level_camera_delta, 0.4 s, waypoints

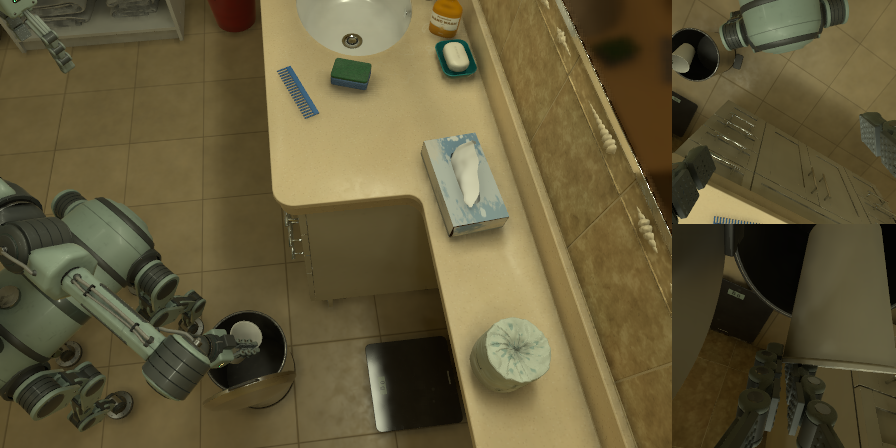R -227 1342 308, 49 85 20, -37 0 93, 5. L -525 663 686, 0 100 0, -78 0 62, 116. Camera 1831, 0 89 45, 100 0 0

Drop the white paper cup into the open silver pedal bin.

R494530501500500500495 L500500500
